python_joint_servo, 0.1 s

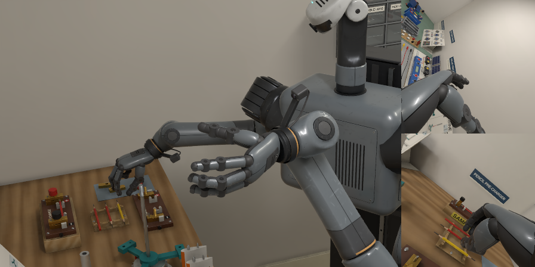R joints -54 16 52 118 71 -38 -23, 147 -669 875, 28 -18 -94, 79 -52 33, 13, tips 17 32 123, 25 62 124, 6 62 125, -13 40 67. L joints 41 14 -33 134 -12 -80 143, 527 -10 1340, 59 -79 17, -81 -55 23, 96, tips 17 13 122, 29 -106 123, 6 -107 125, -18 -107 121. Torso joints 669. Base. Camera 1266 659 1819, -68 -61 -41, -65 76 -6
right.servo_j([-0.946, 0.271, 0.910, 2.055, 1.242, -0.668, -0.407])
right.gripper.move(0.013)
right.move_thumb(0.017, 0.032, 0.123)
right.move_index(0.025, 0.062, 0.124)
right.move_middle(0.006, 0.062, 0.125)
right.move_ring(-0.013, 0.040, 0.067)
left.servo_j([0.713, 0.252, -0.568, 2.345, -0.204, -1.396, 2.500])
left.gripper.move(0.096)
left.move_thumb(0.017, 0.013, 0.122)
left.move_index(0.029, -0.106, 0.123)
left.move_middle(0.006, -0.107, 0.125)
left.move_ring(-0.018, -0.107, 0.121)
torso.move(0.669)
base.move(0.000, 0.000, 0.000)

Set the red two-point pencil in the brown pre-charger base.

right.servo_j([-0.851, 0.363, 0.866, 1.948, 1.108, -0.718, -0.308])
right.gripper.move(0.014)
right.move_index(0.024, 0.062, 0.124)
